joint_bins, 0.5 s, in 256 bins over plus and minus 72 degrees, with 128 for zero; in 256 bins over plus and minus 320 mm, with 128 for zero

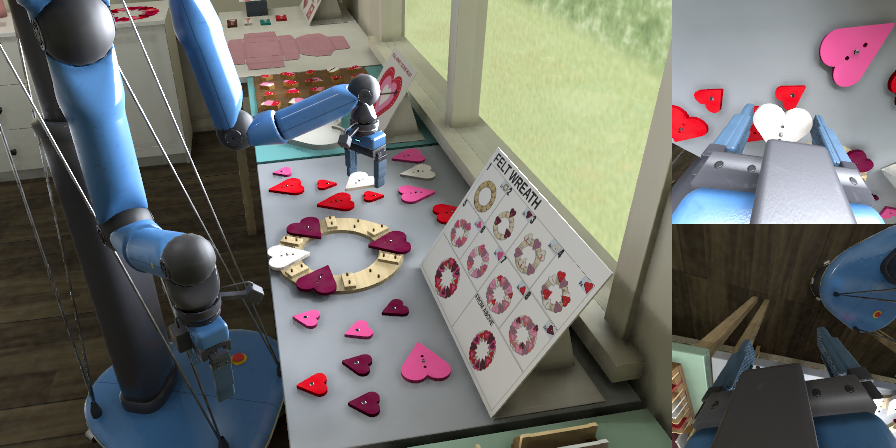R joints 43 -7 120 0 -114 92, 301 -419 67, 0 0 -100, -72 70 0, 90. L joints 10 4 109 -1 -113 46, 442 282 67, 0 1 -100, 83 -55 -1, 82. Torso joints 648. Base. Camera 670 -1087 795, -19 83 -53, 98 19 -4

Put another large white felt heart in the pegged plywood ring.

128 128 128 128 128 128 245 99 126 124 128 135 197 222 128 128 128 128
